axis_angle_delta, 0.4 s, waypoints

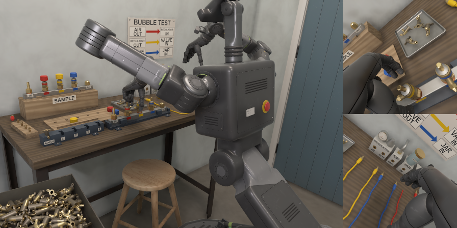R 452 -223 235, 0 0 -100, 100 0 0, 96, tips 15 -12 123, 21 106 124, 4 106 125, -13 107 122, -28 104 102. L 457 135 66, 0 0 -100, -100 -1 0, 62, tips 15 -8 124, 24 -85 125, 7 -85 125, -9 -39 66, -22 -39 60. Base. Camera -509 857 479, 67 -66 -35, -69 -73 6

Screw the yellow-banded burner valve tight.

right position: 0.0 0.1 0.0
left position: 4.6 0.1 0.0; rotation: -0.67 -0.69 0.27 0.1; gripper: 6.2; thumb: 0.0 0.0 0.0; index: 0.0 0.0 0.0; middle: 0.0 0.0 0.0; ring: 0.0 -0.1 0.0; little: 0.0 0.0 0.0
base: 0.0 0.0 0.0
